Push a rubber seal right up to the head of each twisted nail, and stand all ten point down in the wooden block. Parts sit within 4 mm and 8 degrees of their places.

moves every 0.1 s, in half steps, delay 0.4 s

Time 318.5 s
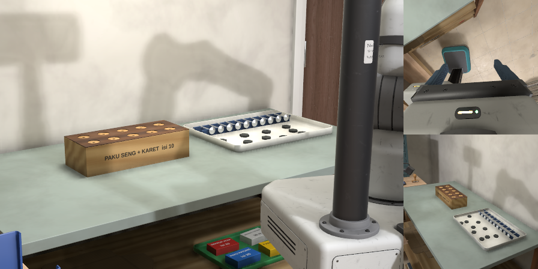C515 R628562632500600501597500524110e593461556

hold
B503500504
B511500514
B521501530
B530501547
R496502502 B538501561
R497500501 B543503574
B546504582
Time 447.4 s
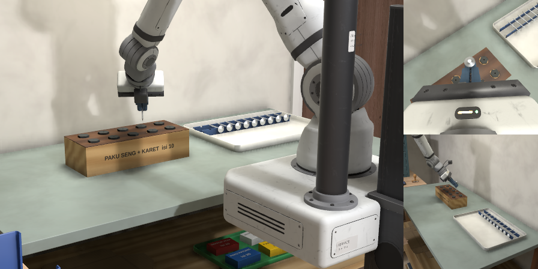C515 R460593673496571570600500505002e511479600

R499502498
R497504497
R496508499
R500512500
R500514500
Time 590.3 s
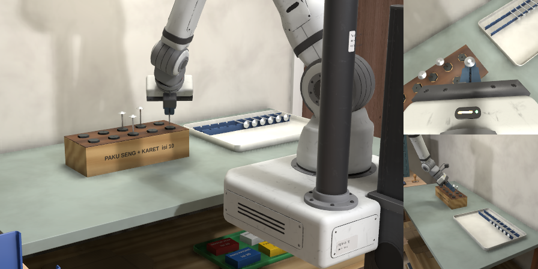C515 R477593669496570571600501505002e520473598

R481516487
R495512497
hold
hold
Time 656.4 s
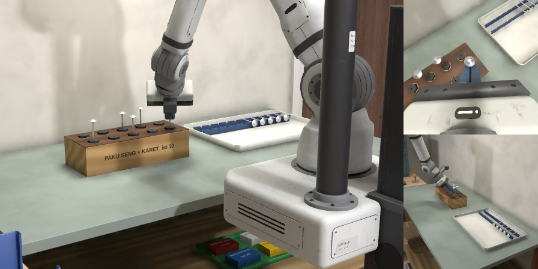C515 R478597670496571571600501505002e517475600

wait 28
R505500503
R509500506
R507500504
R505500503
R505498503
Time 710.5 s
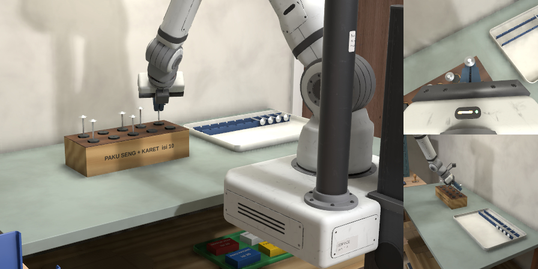C515 R471595680489570570599500515002e517477605

R500514502498500500500
hold
hold
R500514502
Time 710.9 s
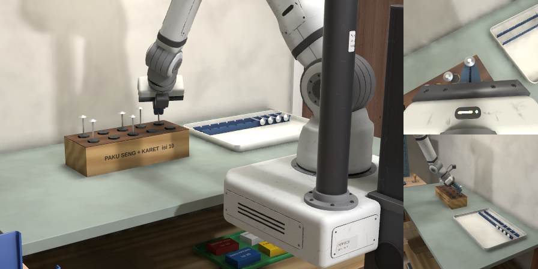C515 R470597680489570570599500515002e516479606

hold
hold
hold
hold
hold
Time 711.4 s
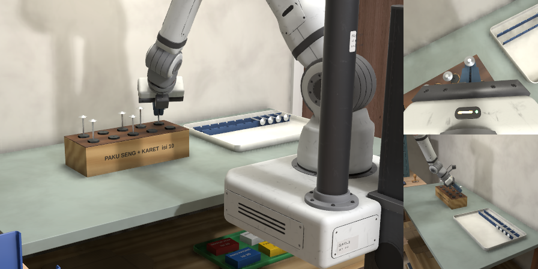C515 R470597680489570571599500515002e516479606

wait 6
R500508500498500500500
R500502500
R500498500500500500500
R500496500500500500500
hold
hold
hold
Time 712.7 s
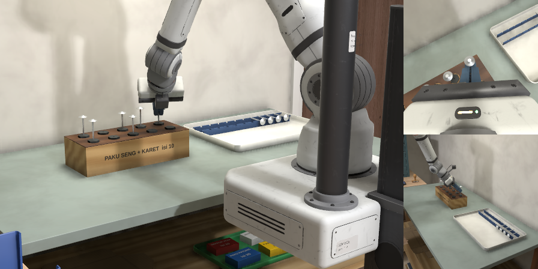C515 R470597680489570571599500515002e516479606

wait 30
R506502501
R509502504
R507502504
R505500503
R505498503
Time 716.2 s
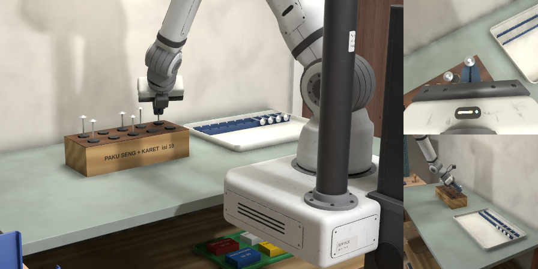C515 R470597681489570571599500515002e516478606

R503496503
R504496501
hold
R498500500
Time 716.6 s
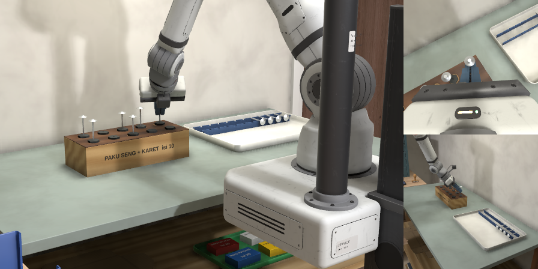C515 R471597681489570570599500516002e517478606

R497502497
R495502495
R495500495
R497498497
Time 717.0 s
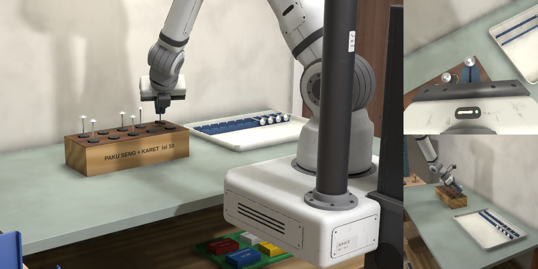C515 R471597681489570570599500515002e517478606

hold
hold
R500488500
R500476498
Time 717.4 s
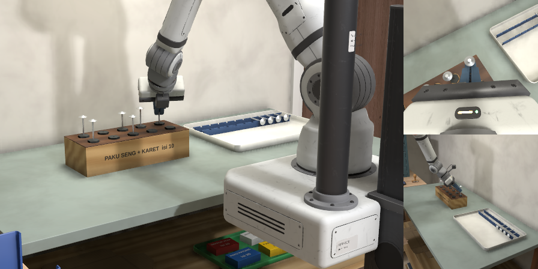C515 R471597680490570571599499515002e516478605

R510474486
R521480472
R532488456
R535498449
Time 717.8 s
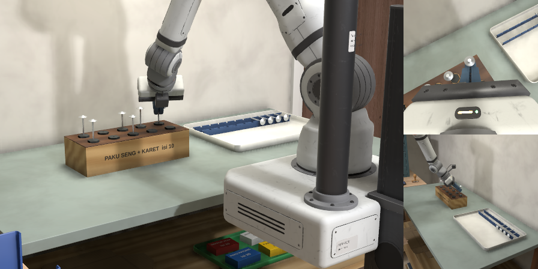C515 R470595680489570571599499515002e518477604

R526510461
R513516481
R505514495
hold
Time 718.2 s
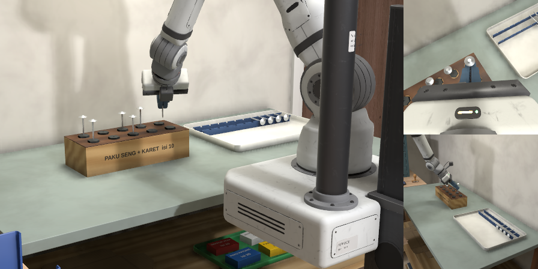C515 R475592673489570571599500515002e522472599

hold
hold
R500502502500500502500
R501504504
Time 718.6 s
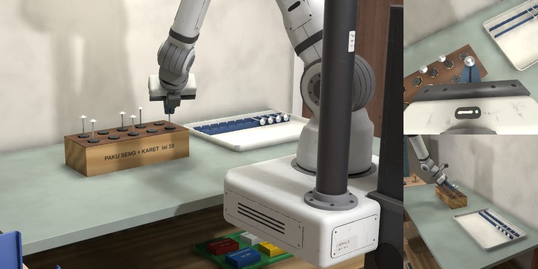C515 R478594669490570571599499515002e521473599

R501510502
R500514500
R498514500
R500512500
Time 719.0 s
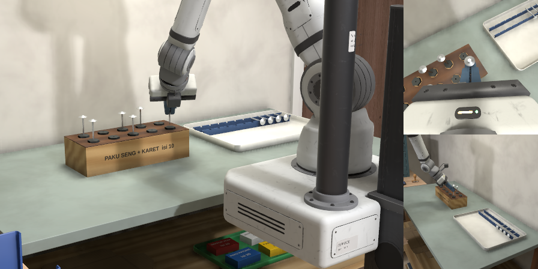C515 R478594670489570570599500515002e521473599

R500512500498500501500
R500514502
R500514502
hold
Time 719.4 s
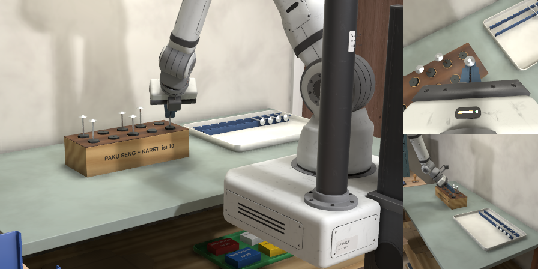C515 R478597670489570570599500515002e519474601

hold
hold
hold
hold
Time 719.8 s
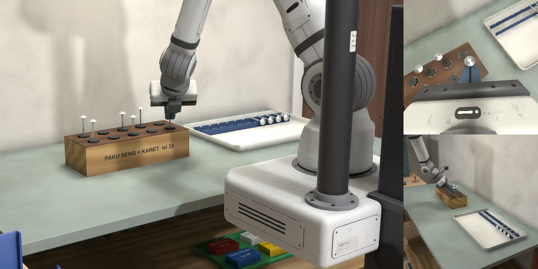C515 R478597670488570571599501515002e519474601

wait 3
R500508502
R500502500498500500500
R500500500
R500498500
hold
hold
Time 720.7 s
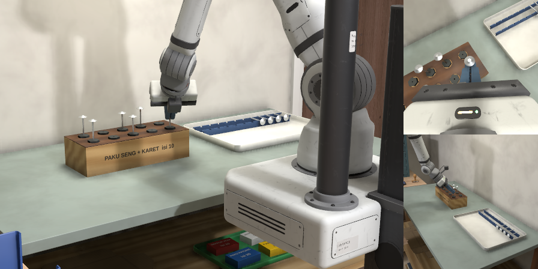C515 R478597670489570570599501515002e520474601

hold
hold
hold
hold
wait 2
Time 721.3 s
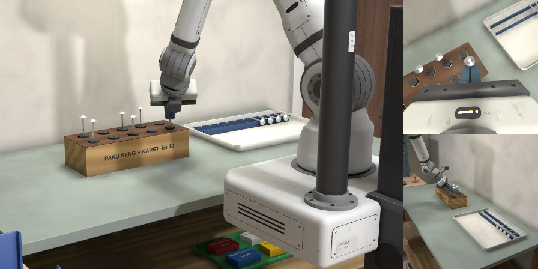C515 R478597670488570570599501515002e520474601

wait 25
R495500497
R491500494
R493500494
hold
R497498497
R497496497
R497494497
hold
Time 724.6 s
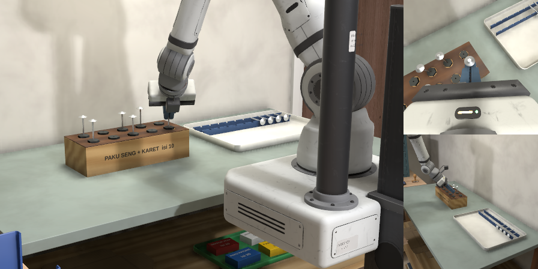C515 R477597669489570571599500515002e519474600

R502500500500498500500
R505502503
R507500504
hold
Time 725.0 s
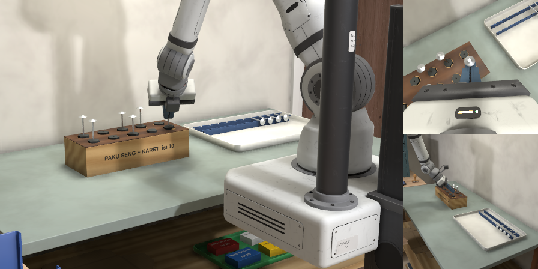C515 R477597669489570570599501515002e519474600

hold
R502500500
hold
hold
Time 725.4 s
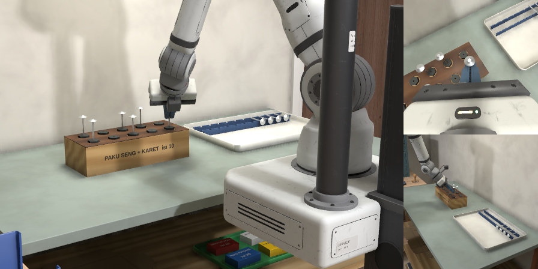C515 R478597670488570570599501516002e520474600

R500488500
R497478497
R486474488
R472478481
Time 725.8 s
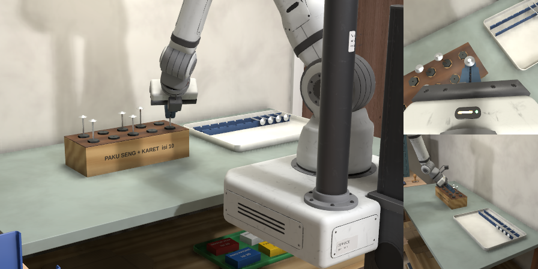C515 R478597670488570570599501516002e520474600

R456490470
R447500466
R461510474
R481514487
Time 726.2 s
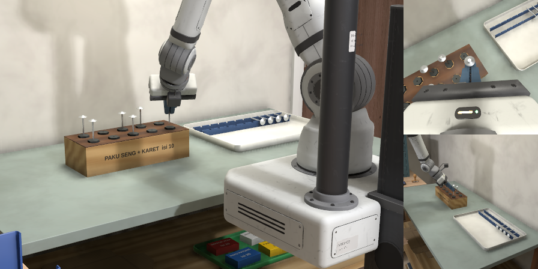C515 R476592668488570570599501516002e522472597

R495510497
hold
hold
hold
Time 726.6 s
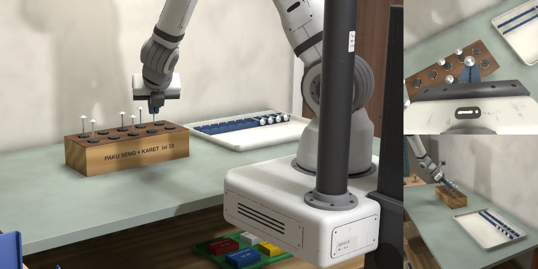C515 R468593662489570570599500516002e517474595

R500504498
R501506496
R500510498
R502512500
R502514500
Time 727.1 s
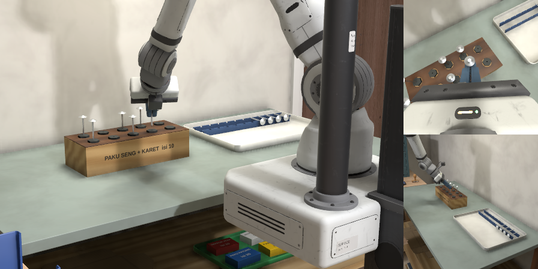C515 R467594662488570570599501516002e516474595

R500512500
R500512500498500500500
R500514502
hold
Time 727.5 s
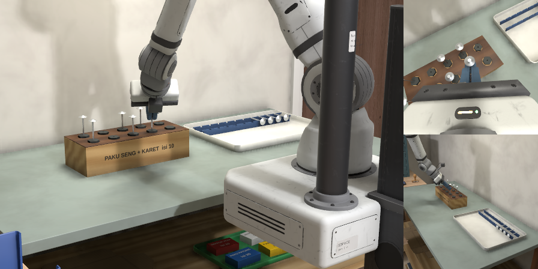C515 R467596662488570570599501516002e514475596

hold
R500514502496500499500
hold
hold
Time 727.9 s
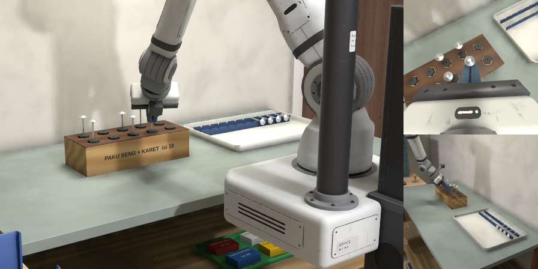C515 R467597662488570570599501516002e513476596

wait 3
R500510500498500500500
R500504500
R500502500498500500500
R500500500
R500500500500500500500
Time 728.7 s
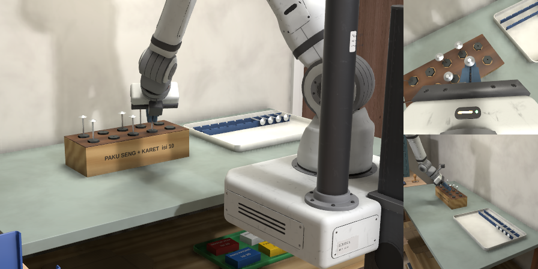C515 R467597662488570571599501516002e514476596

hold
hold
hold
hold
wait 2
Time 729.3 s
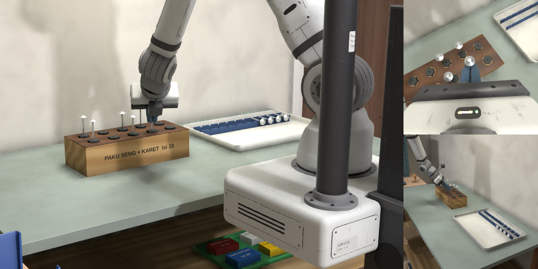C515 R467597662488570570599501516002e514476596

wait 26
R505500503
R509500504
R507500504
hold
R505498503
R505496503
hold
hold
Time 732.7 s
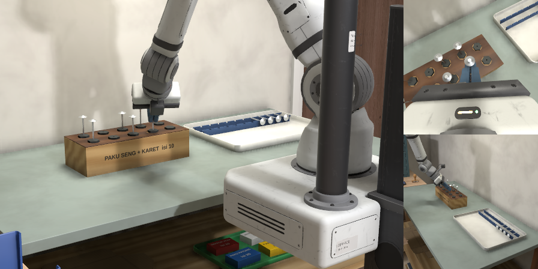C515 R468597662488570570599501516002e515475596

R500500500
R497500497
R495500497
R495500497
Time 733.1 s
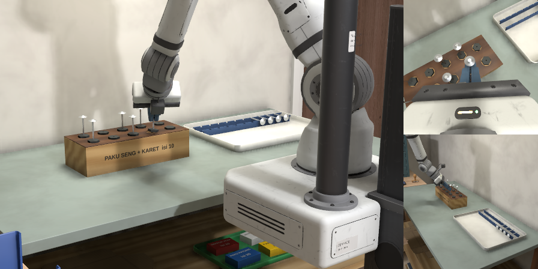C515 R468597662488570570599501516002e515475596

hold
hold
hold
hold
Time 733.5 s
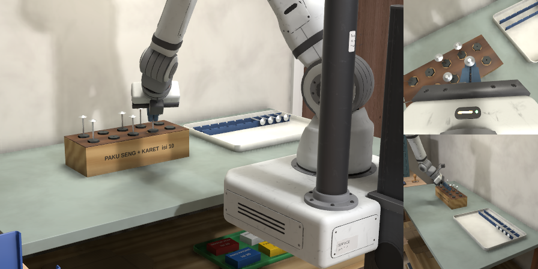C515 R467597662489570570599501515002e514475596

R500488500
R500474500
R500454500
R497442497
R484434488
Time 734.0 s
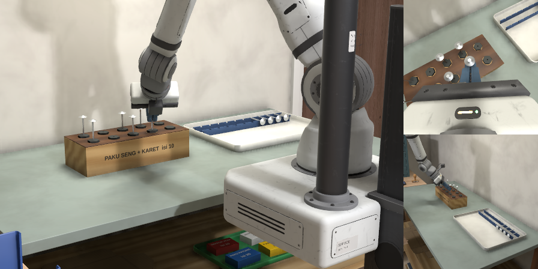C515 R467596662489570570599501516002e515475596

R469436478
R444458461
R426486448
R417506444
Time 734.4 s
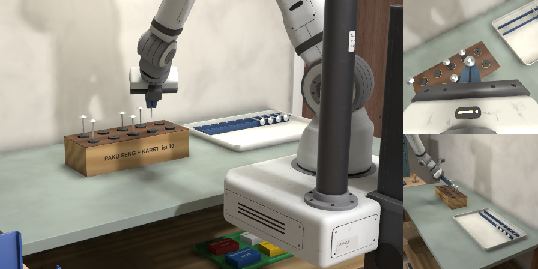C515 R466585661488570570599501516002e522470590

R424518448
R453546467
R481570487
R496566499
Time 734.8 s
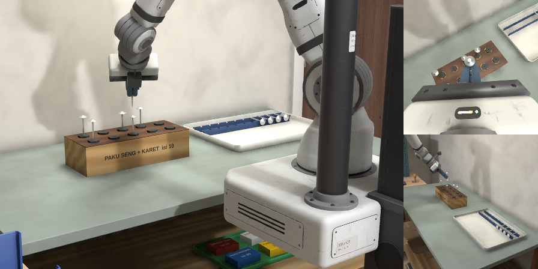C515 R452580651489570570599500515002e517471585

R500542500
R502518499
hold
hold
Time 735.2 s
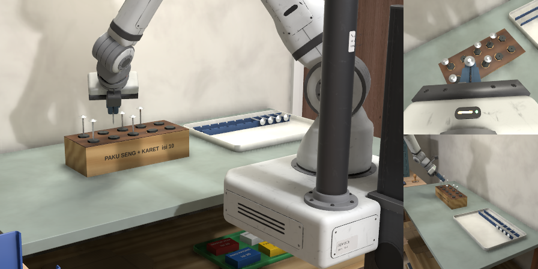C515 R445592646489570570599501515002e506477586

hold
R500502500
R498504500
R498508500
R500512500
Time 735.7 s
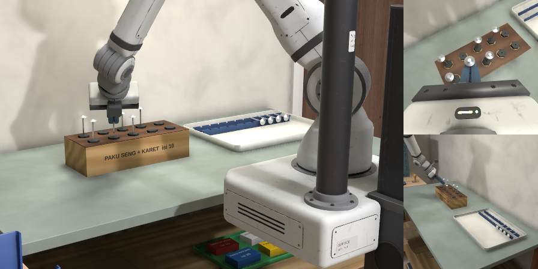C515 R445594646488570570599501516002e505478586

R500514500
R500514502
R500512502498500500500
R500514502
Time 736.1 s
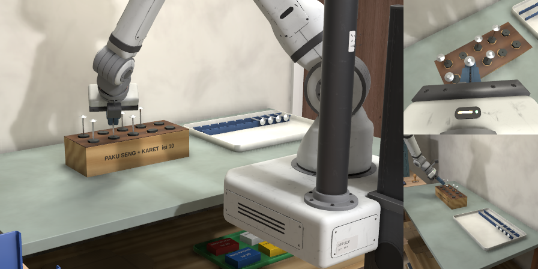C515 R445596646488570570599501516002e504479587

hold
R500514502496500499500
R500514502496500499500
hold
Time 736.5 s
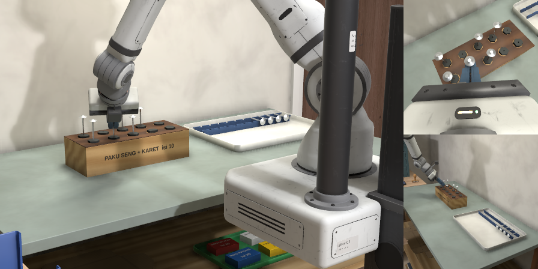C515 R445597646488570570599501516002e502480587

hold
hold
hold
hold
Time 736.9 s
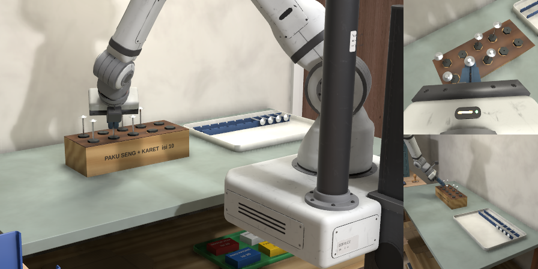C515 R445598646488570570599501515002e502481587

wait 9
R500506502498500500500
R500500502500500500513
hold
hold
R500498500
R500496498
R503488488
R505478479500500500485
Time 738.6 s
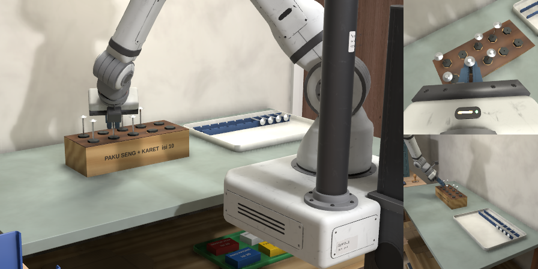C515 R445598646489570570599501515015e503481587

R505468470498500500500
R506464468494500499500
R506470477483500496500
R503476486472500495500
